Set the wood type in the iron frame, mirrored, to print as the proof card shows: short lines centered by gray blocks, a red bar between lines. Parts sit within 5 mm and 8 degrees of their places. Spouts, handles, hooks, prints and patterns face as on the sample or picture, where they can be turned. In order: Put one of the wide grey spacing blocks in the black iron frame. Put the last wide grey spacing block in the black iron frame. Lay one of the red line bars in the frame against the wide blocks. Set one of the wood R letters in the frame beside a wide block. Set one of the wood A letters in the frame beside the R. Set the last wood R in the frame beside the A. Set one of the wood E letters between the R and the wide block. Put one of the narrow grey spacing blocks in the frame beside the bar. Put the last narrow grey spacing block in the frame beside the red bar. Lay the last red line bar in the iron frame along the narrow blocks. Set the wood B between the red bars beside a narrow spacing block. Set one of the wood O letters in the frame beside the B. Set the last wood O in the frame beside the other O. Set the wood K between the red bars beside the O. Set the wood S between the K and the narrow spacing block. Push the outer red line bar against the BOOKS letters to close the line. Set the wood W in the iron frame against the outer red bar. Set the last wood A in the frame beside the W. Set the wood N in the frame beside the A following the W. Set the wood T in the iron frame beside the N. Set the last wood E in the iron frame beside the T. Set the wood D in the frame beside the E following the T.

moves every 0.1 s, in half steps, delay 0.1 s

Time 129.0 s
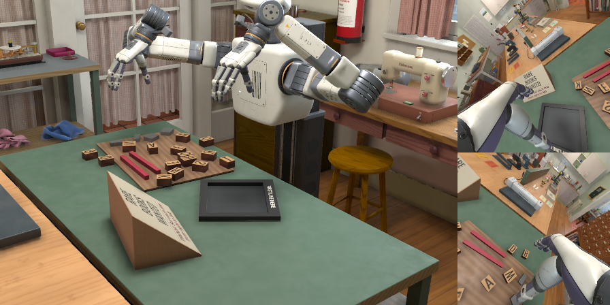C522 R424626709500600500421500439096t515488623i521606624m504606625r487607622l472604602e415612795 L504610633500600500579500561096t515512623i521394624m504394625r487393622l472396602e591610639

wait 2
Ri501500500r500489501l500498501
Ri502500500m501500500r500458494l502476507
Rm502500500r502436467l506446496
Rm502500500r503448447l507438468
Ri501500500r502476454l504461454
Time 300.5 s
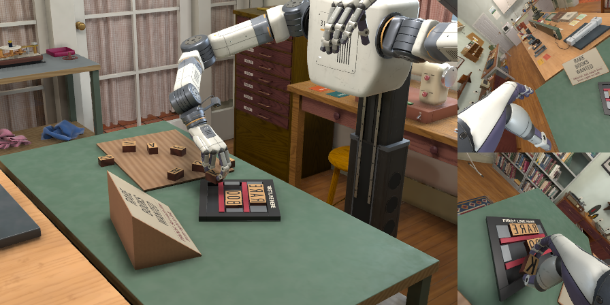C522 R493669634500600500575500433040t515519625i523573625m506574625r490541559l478540553e476605727 L562561556500600500579500561096t515512623i521394624m504394625r487393622l472396602e649561562

R540504488500430500500e513504428
R536504489500432500500e516504428
R533504490500440500500e516500437
R528504493500452500500
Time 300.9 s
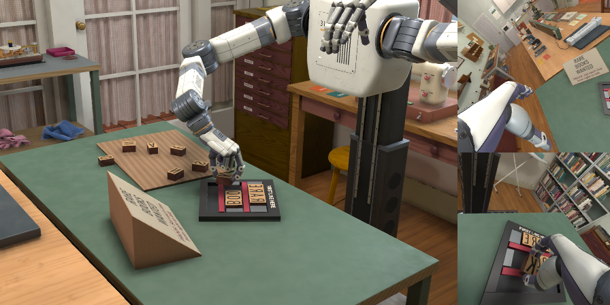C522 R501670632500600500597500475040t515519625i523573625m506574625r490541559l478540553e479607713 L562561556500600500579500561096t515512623i521394624m504394625r487393622l472396602e649561562

R519502493500466500500
R511500497500478500500
hold
R503500500500496500500
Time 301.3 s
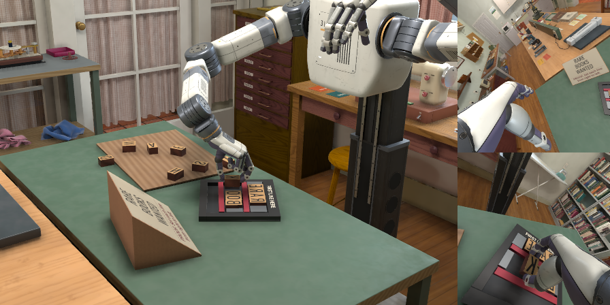C522 R505670630500600500600500502040t515519625i523573625m506574625r490541559l478540553e481607705 L562561556500600500579500561096t515512623i521394624m504394625r487393622l472396602e649561562

hold
R500500500
hold
hold
R500500500
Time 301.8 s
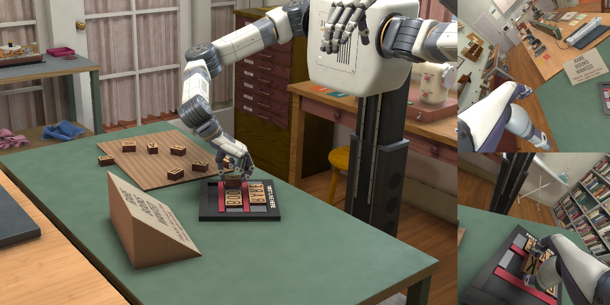C522 R505670630500600500600500503040t515519625i523573625m506574625r490541559l478540553e481607705 L562561556500600500579500561096t515512623i521394624m504394625r487393622l472396602e649561562

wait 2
R503514500
R504528498
R504534498
R501528499
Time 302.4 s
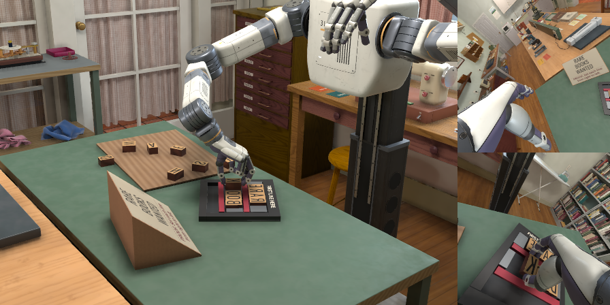C522 R506674630500600500600500503040t515519625i523573625m506574625r490541559l478540553e482608704 L562561556500600500579500561096t515512623i521394624m504394625r487393622l472396602e649561562

R500520500
R499512499
R500506494
R500504492t501506499i500498500m500497499r500501500
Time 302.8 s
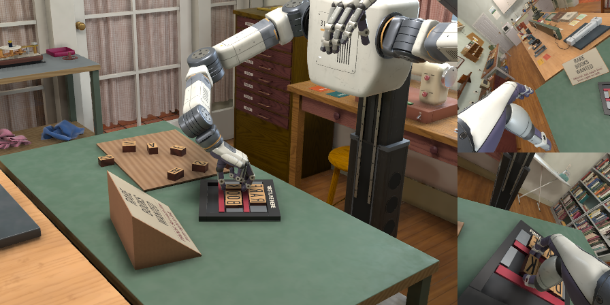C522 R506677630500600500600500503040t515519625i523573625m506573625r490541559l478540553e483610703 L562561556500600500579500561096t515512623i521394624m504394625r487393622l472396602e649561562

R498502493t500502500i500499500m500499500
Rt500499500i500501500m500501500r500499500
Rt500497500i500503500m500503500r500499500
Rt500496500i500504500m500504500
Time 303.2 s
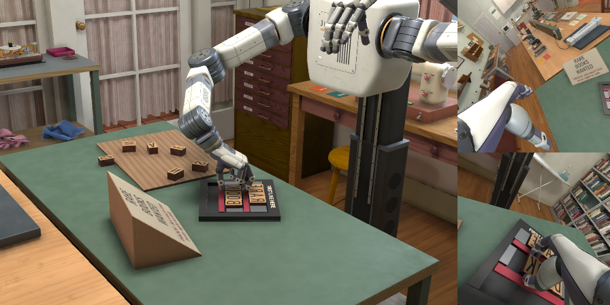C522 R505678629500600500600500503043t515517625i524575625m506575626r490540559l478540553e484610702 L562561556500600500579500561096t515512623i521394624m504394625r487393622l472396602e649561562

hold
Rr500500502l500500502
Rl501499502
hold
Rr500500502l500500502
Rt500501500r500500502l500500502
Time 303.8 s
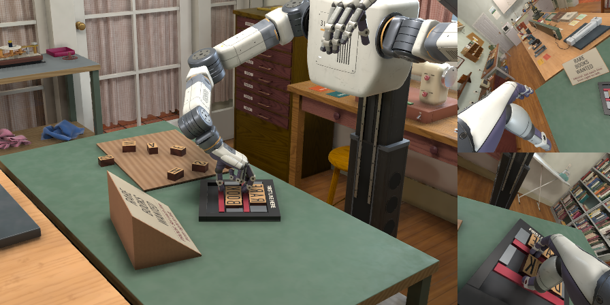C522 R505678629500600500600500503049t515514625i524578625m506578626r490540562l478540556e484610702 L562561556500600500579500561096t515512623i521394624m504394625r487393622l472396602e649561562

Rr500500502
Rr500500502l500500502
Rr500500502
R500496500r500500502l500500502
R500490500r500500502
R499484499l501500501
R500478500
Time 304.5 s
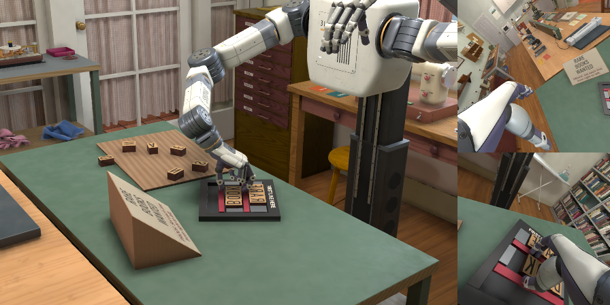C522 R505677629500600500600500503048t515515625i524578625m506578626r490540565l478539559e484610703 L562561556500600500579500561096t515512623i521394624m504394625r487393622l472396602e649561562

R495476506t500499500i500502500m500502500
R488474519500504500500e483482522
R478478537500510500500
R469482553500514500500
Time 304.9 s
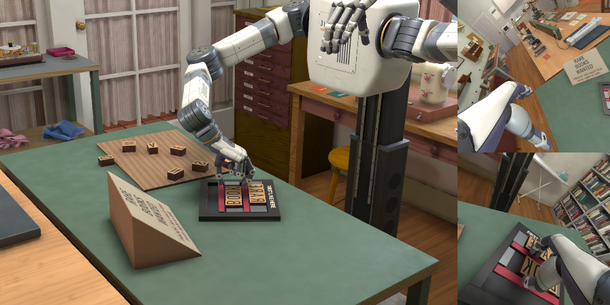C522 R504672631500600500600500501050t515514625i524580625m506580626r490540566l479540559e481607707 L562561556500600500579500561096t515512623i521394624m504394625r487393622l472396602e649561562

R460488566501518499500
R453490579501520499500
R448492585500522500500e482486599
R447496589500522500500e486482603
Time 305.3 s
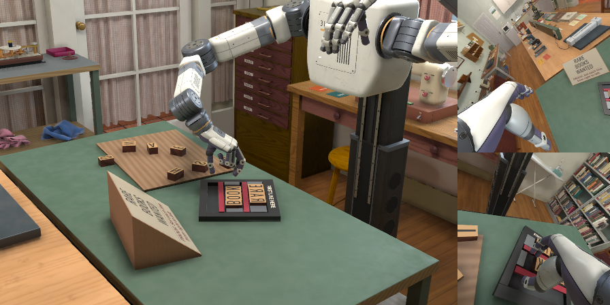C522 R497669642500600500600500491051t515514625i524580625m506580626r490540566l479540559e477606719 L562561556500600500579500561096t515512623i521394624m504394625r487393622l472396602e649561562

R448500588500522500500e494486597
R450504586501522499500e501488595
R452506578500522500500e505488582
R458510568500518500500e507490568
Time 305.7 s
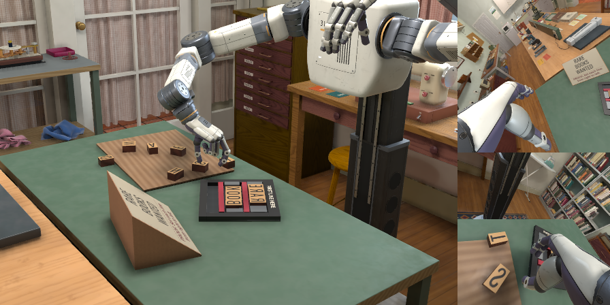C522 R486669661500600500597500474051t515514625i524580625m506580626r490540566l479540559e476602743 L562561556500600500579500561096t515512623i521394624m504394625r487393622l472396602e649561562

R470512551500514500500
R479510535501508499500
R487504521500506500500
R495502509501502501500
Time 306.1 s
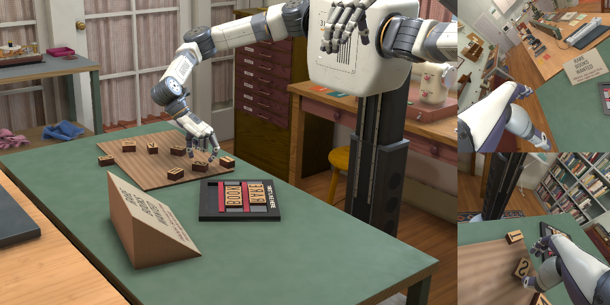C522 R480671671501600500594499466051t515514625i524580625m506580626r490540566l479540559e477601751 L562561556500600500579500561096t515512623i521394624m504394625r487393622l472396602e649561562

hold
hold
hold
hold
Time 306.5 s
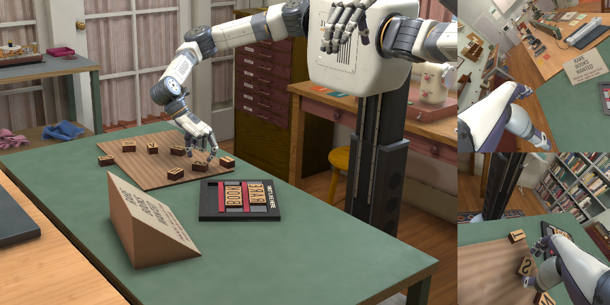C522 R480671672500600500594500465051t515514625i524580625m506580626r490540566l479540559e477601751 L562561556500600500579500561096t515512623i521394624m504394625r487393622l472396602e649561562

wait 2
R500512500
R500524500499500499500
R500530500
R499526499t500505500i500495500m500494500
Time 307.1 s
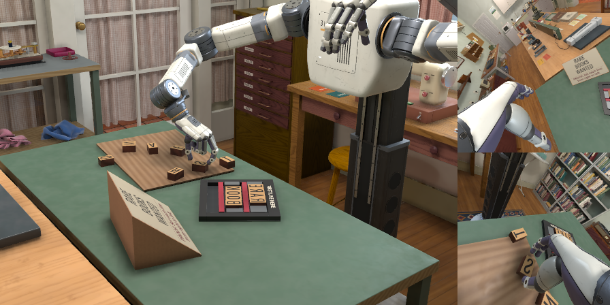C522 R480674672500600500594500465051t515514625i524580625m506580626r490540566l479540559e478602750 L562561556500600500579500561096t515512623i521394624m504394625r487393622l472396602e649561562

R499518499
R501512499t500506500i500495500m500494500
Rt500506500i500495500m500494500
Rt500500499i500495500m500499500
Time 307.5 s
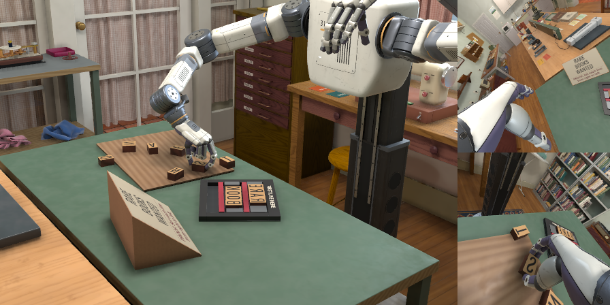C522 R480677671500600500594500465041t515518625i524575625m506574626r490540566l479540559e478604750 L562561556500600500579500561096t515512623i521394624m504394625r487393622l472396602e649561562

Rt500502499i500499500m500499499
R499498501t500507499i500499500m500497499r500500499l500500499
R499490501t500509499r500500497l500500497
R500478500t500508499i500498499
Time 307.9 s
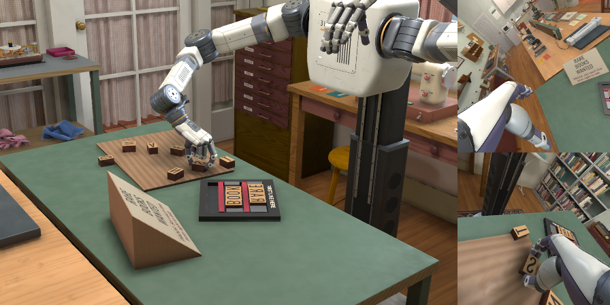C522 R480677672500600500594500465040t515518625i524574626m506574625r490540566l479540559e478604750 L562561556500600500579500561096t515512623i521394624m504394625r487393622l472396602e649561562

R501466499i499497499m500496499r500500497
R500462500t500506499r500500497l500500498
R500474500l500501498
R500488500
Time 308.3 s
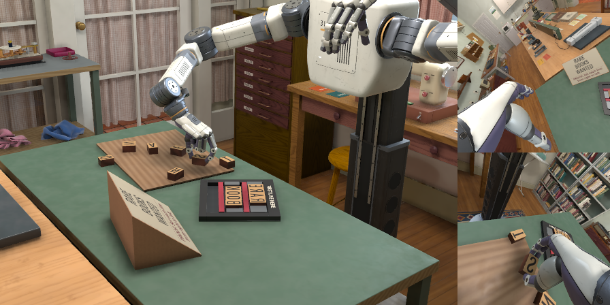C522 R480671671500600500594500465040t515519624i523574625m506574626r490540561l478540555e478602751 L562561556500600500579500561096t515512623i521394624m504394625r487393622l472396602e649561562

Ri500497500r500501498l500501498
hold
hold
R503496497500510500500
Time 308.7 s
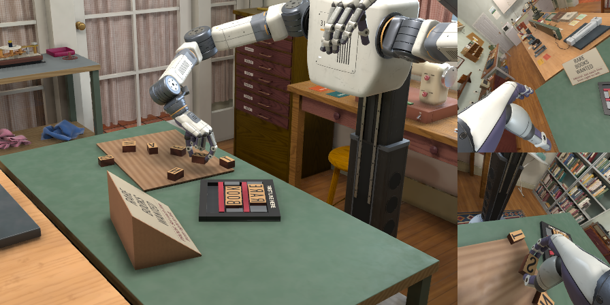C522 R480670671500600500594500465040t515519624i524574626m506574626r490541560l478541553e478602751 L562561556500600500579500561096t515512623i521394624m504394625r487393622l472396602e649561562

R505494491500520500500e499490510
R510492485500534500500
R516492479500544500500
R518494476500556500500
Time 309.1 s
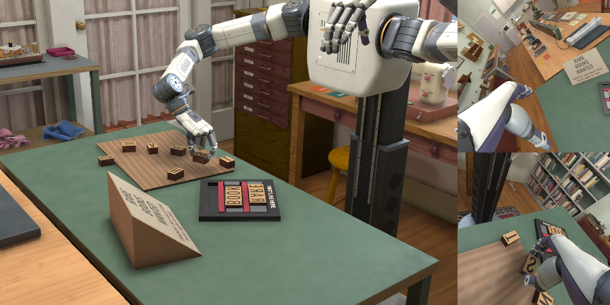C522 R482669669500600500585500447040t515519624i524574626m506574626r490541559l478541553e478600754 L562561556500600500579500561096t515512623i521394624m504394625r487393622l472396602e649561562

R521496473500562500500
R521496473500568500500
R522498472500568500500
R521498470500568500500
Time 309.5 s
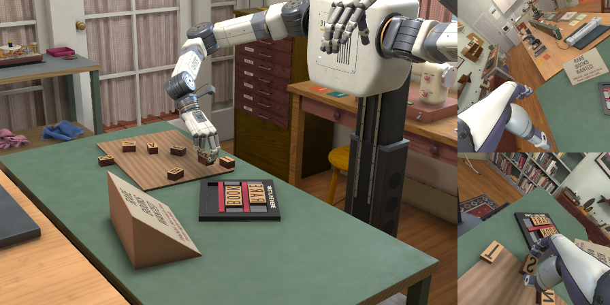C522 R485668664500600500559500419040t515519624i524574626m506574626r490541559l478541553e479600759 L562561556500600500579500561096t515512623i521394624m504394625r487393622l472396602e649561562

R521498470500568500500
R522498472499568499500
R524500470499568499500
R524500470500568500500
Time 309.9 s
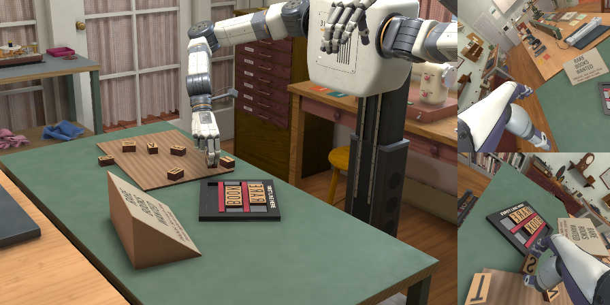C522 R489668659500600500517500402040t515519624i524574626m506574626r490541559l478541553e480599761 L562561556500600500579500561096t515512623i521394624m504394625r487393622l472396602e649561562

R519498469499568501500
R519500469499568501500
R519500469499570501500e508552458
R519500469500570500500
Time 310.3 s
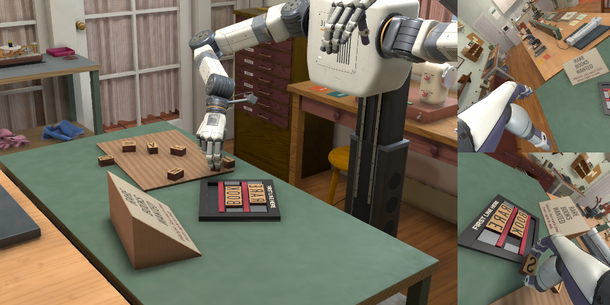C522 R494668653500600500473500404040t515519624i524574626m506574626r490541559l478541553e481607758 L562561556500600500579500561096t515512623i521394624m504394625r487393622l472396602e649561562

R519500469499568501500
R521504470500568500500
R522506469500568500500
R521506470500568500500t501506499r499501499e525558409
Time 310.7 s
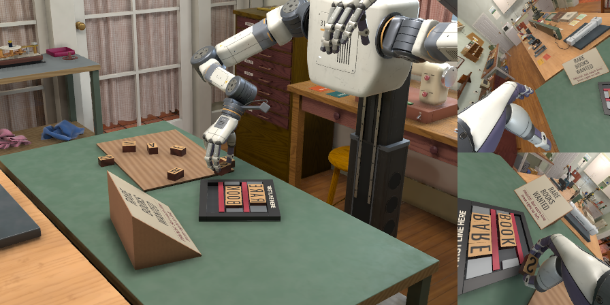C522 R498669647500600499432500426040t515519624i524574626m506574626r490541559l478541553e484618746 L562561556500600500579500561096t515512623i521394624m504394625r487393622l472396602e649561562

R521506470501568501500e527552406
R521506470501566501500e534548405
R521504470501564501500e542544408
R518504476500556500500e541536421
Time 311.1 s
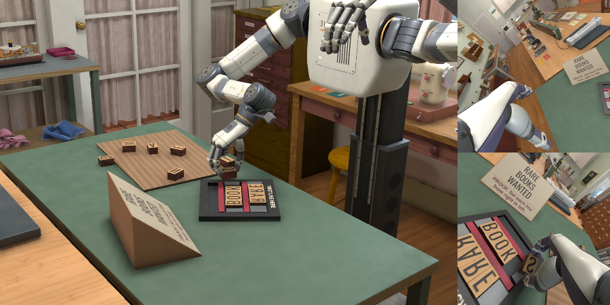C522 R502670641500600499407500464040t516519624i524574626m506573626r490542559l478541553e489629729 L562561556500600500579500561096t515512623i521394624m504394625r487393622l472396602e648561562

R516504482501548499500e536526436
R509502487501534501500
R506502490501522501500
R504502496
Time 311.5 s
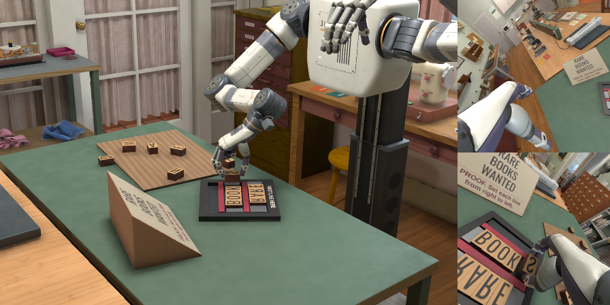C522 R504670638499600500400499493040t516519624i524574626m506573626r490542559l478541553e496635716 L562561556500600500579500561096t515512623i521394624m504394625r487393622l472396602e649561562

hold
R500500500500500500500
hold
R500500500
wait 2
R500512500
R501524499501498499500
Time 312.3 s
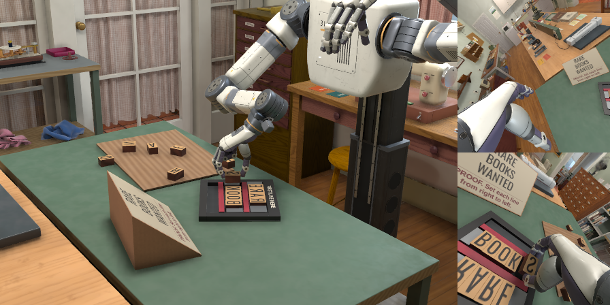C522 R505670637499600500400499495040t516519624i524574626m506573626r490542559l478541553e497635714 L562561556500600500579500561096t515512623i521394624m504394625r487393622l472396602e649561562

R501526496
R501518493
R501514496
R501514499
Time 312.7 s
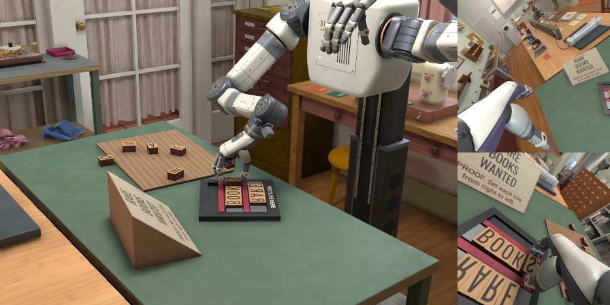C522 R505675636500600501400500495040t516519624i524574626m506573626r490542559l478541553e499636714 L562561556500600500579500561096t515512623i521394624m504394625r487393622l472396602e649561562

R500514500
R499512501
hold
Rt500505499m500497499
